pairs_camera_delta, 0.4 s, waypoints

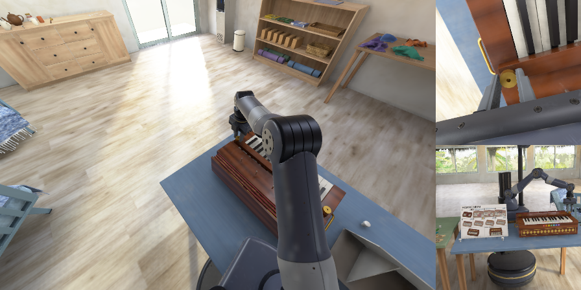R 105 -39 801, 0 62 78, 65 60 -47, 26. Base. Camera 775, 0 -63 -78

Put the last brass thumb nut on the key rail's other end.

position x=+0 y=+0 z=+0 rotation rx=-0.4 ry=+25.3 rz=+32.2 grip=-26 | base forward=+0 left=+0 turn_left=+0.0
